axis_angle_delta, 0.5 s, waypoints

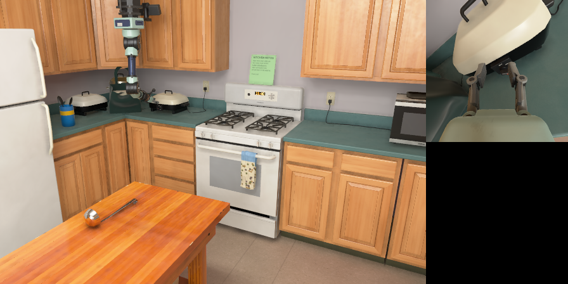R 390 95 1052, 93 0 -38, -19 -87 -46, 45. Base. Camera -2192 -1902 1661, 84 45 -30, 47 -88 0

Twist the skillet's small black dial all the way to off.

position: -3.0 2.3 -5.4; rotation: 0.01 -1.00 -0.01 18.3
base: 0.0 0.0 0.0
